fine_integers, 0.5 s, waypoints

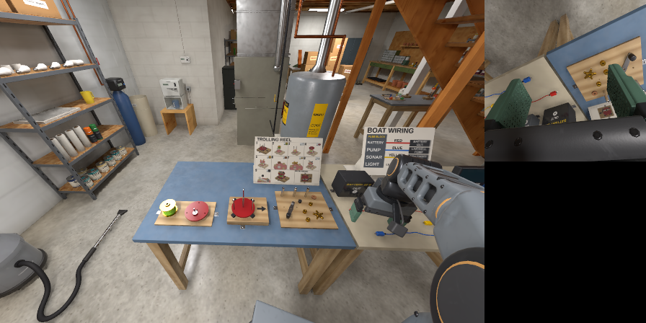R 419 -96 1132, 0 0 -100, 0 100 0, 94. Base. Head 18 37. Camera 23 193 1565, 77 24 -60, 30 -95 0
41897,-9645,113215,-1,31416,5,9400,0,0,0,3091,6373

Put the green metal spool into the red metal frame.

41922,-9524,113212,-1,31416,-1,9400,0,0,2588,3091,6373
